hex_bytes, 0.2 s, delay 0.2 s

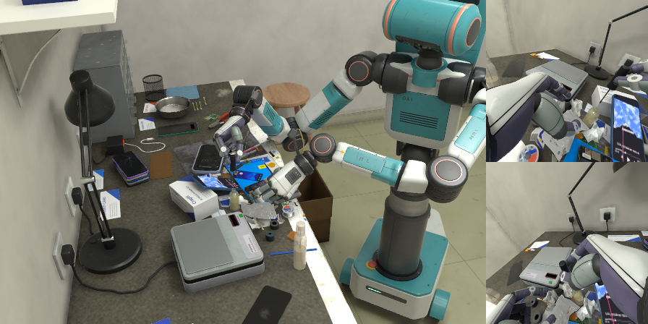R -60 731 1126, 26 59 -76, -94 -1 -33, 0, tips 13 39 122, 16 65 123, 7 33 71, -8 29 64, -17 31 57. L 6 814 1084, -70 65 31, 41 0 91, 50, tips 15 -15 122, 24 -80 123, 6 -80 123, -9 -31 78, -19 -32 71. Camera 909, -3 55 83, 100 5 0

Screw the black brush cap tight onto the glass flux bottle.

7FB8047FE800800800FFF7F97E78067F981D8007F880482B7F87FE8238017FE8258037FD836800800800768800800800800800800800800800800800800800800800
